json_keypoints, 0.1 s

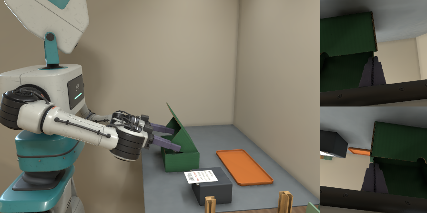R 515 44 104, 92 3 -39, -3 100 1, 2. L 509 237 108, 96 5 -27, -6 100 -1, 2. Base. Camera 409 -970 542, 4 97 -25, 100 -4 -2
{"right": {"points": [404.6, 40.1, 150.6, 515.6, 32.8, 104.2, 514.9, 55.2, 104.5]}, "left": {"points": [393.5, 230.8, 139.8, 508.4, 248.0, 107.9, 509.6, 225.7, 108.2]}, "base": [0.0, 0.0, 0.000]}

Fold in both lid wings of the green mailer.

{"right": {"points": [402.6, 40.0, 142.8, 515.5, 32.2, 101.0, 514.6, 56.2, 101.2]}, "left": {"points": [390.9, 231.3, 130.3, 507.0, 249.1, 103.0, 508.2, 225.1, 103.1]}, "base": [0.2, 0.0, 0.000]}
